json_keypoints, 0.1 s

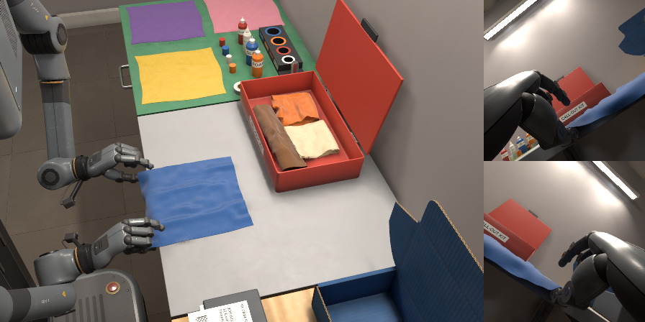R 307 -142 19, 88 0 -47, 47 1 88, 24, tips 17 19 124, 26 74 125, 6 44 75, -13 40 66. L 315 76 17, 87 -13 -47, -47 6 -88, 24, tips 17 -18 123, 26 -74 125, 6 -44 75, -13 -40 66. Base. Camera 300 -844 971, 20 67 -72, 96 -28 1
{"right": {"points": [200.6, -141.9, 75.0, 296.6, -141.9, -0.4, 317.0, -141.4, 38.5], "thumb": [16.7, 18.7, 123.8], "index": [26.0, 74.3, 125.4], "middle": [5.6, 43.9, 75.1], "ring": [-13.1, 40.2, 66.4]}, "left": {"points": [210.5, 92.2, 74.0, 304.8, 77.6, -2.1, 325.5, 74.7, 37.0], "thumb": [16.7, -18.0, 123.5], "index": [26.0, -74.2, 124.8], "middle": [5.6, -43.5, 75.0], "ring": [-13.1, -40.1, 66.5]}, "base": [0.0, 0.0, 0.000]}

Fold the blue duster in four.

{"right": {"points": [200.7, -141.9, 74.9, 298.4, -141.8, 2.9, 315.4, -141.4, 35.1], "thumb": [16.7, 23.7, 123.8], "index": [25.0, 68.3, 125.4], "middle": [5.6, 43.9, 74.4], "ring": [-13.4, 40.7, 67.0]}, "left": {"points": [210.4, 92.1, 73.9, 306.1, 77.3, 0.6, 323.9, 74.8, 34.1], "thumb": [16.7, -22.2, 123.5], "index": [26.0, -69.2, 124.8], "middle": [5.6, -43.4, 74.5], "ring": [-13.5, -40.5, 65.7]}}
